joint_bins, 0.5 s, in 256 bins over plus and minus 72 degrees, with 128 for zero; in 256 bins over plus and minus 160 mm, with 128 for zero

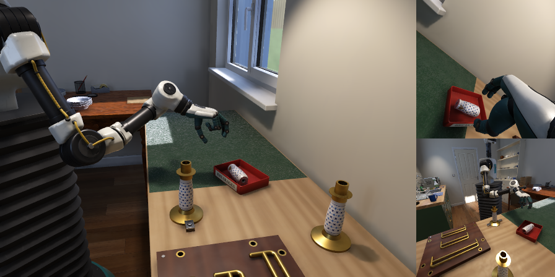R joints 6 24 102 -22 -73 49, 471 -470 161, 16 -32 -94, 67 -66 34, 54, tips 15 12 124, 23 80 125, 6 82 126, -10 40 66, -21 39 59. Torso joints 413. Base. Camera -291 -1020 526, 74 56 -37, 61 -79 2

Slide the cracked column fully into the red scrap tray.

127 128 130 128 127 130 142 128 128 128 128 128 128 128 128 128 128 128 128 128 128 128 128 128 128 128
